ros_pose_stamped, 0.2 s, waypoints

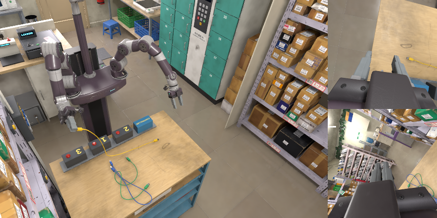R 490 -324 456, 99 -10 -12, -15 -56 -81, 7. L 526 393 259, 49 -2 -87, -3 -100 1, 50. Base. Camera 1340 -459 1358, -54 47 -70, 62 78 5
right_pose: {position: {x: 0.4899, y: -0.3243, z: 0.4562}, orientation: {x: -0.645, y: 0.377, z: -0.605, w: 0.275}}
right_gripper: {position: 0.0068}
left_pose: {position: {x: 0.5259, y: 0.3928, z: 0.2591}, orientation: {x: 0.967, y: -0.014, z: 0.256, w: 0.008}}
left_gripper: {position: 0.0500}
base: {forward: 0.0000, left: 0.0000, turn_left: 0.000}

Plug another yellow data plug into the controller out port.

right_pose: {position: {x: 0.4900, y: -0.3235, z: 0.4570}, orientation: {x: -0.645, y: 0.377, z: -0.606, w: 0.275}}
right_gripper: {position: 0.0001}
left_pose: {position: {x: 0.5265, y: 0.3346, z: 0.2264}, orientation: {x: 0.959, y: 0.148, z: 0.239, w: -0.020}}
base: {forward: 0.0004, left: -0.0004, turn_left: 0.001}
